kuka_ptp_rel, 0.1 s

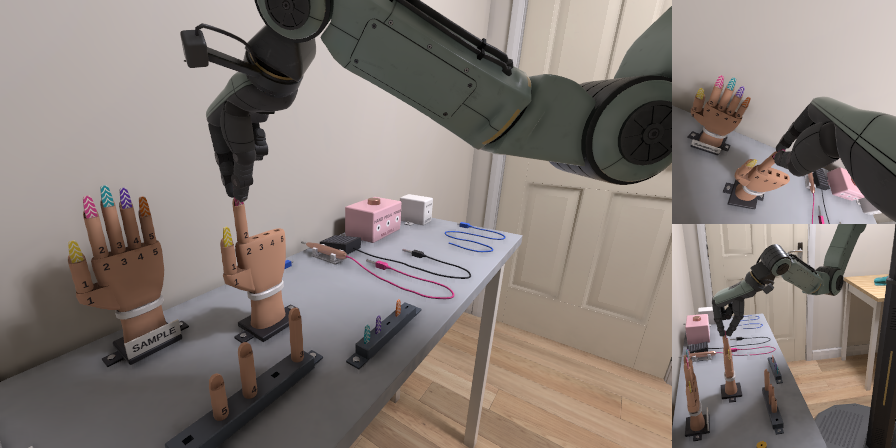R joints -78 35 84 -35 -87 45, 338 651 247, 14 7 -99, 90 40 16, 0, tips 19 47 148, 23 65 151, 8 54 76, -13 52 68. Torso joints 740. Base. Camera -157 622 349, 92 -21 -32, -23 -97 -2

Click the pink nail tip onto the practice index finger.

PTP_REL {A1 -0.01, A2 -0.03, A3 0.06, A4 -0.01, A5 -0.02, A6 -0.01}
